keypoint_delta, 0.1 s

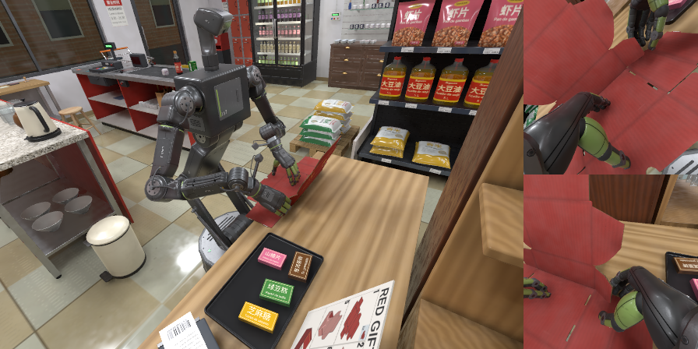R 28 629 739, 21 80 56, 85 13 -51, 41, tips 15 19 124, 21 76 125, 4 75 125, -12 75 122, -28 77 109. L 55 658 936, -4 100 -1, -71 -2 70, 96, tips 16 12 123, 21 -106 124, 4 -106 125, -13 -107 122, -28 -104 102. Base. Camera 1477, -4 56 83, 100 7 0

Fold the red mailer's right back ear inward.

R476501534529504490518494487t500500500i500498500r500500500l500500500 L501508499494496505493504504t499500500i500500500m502498501 B500500500
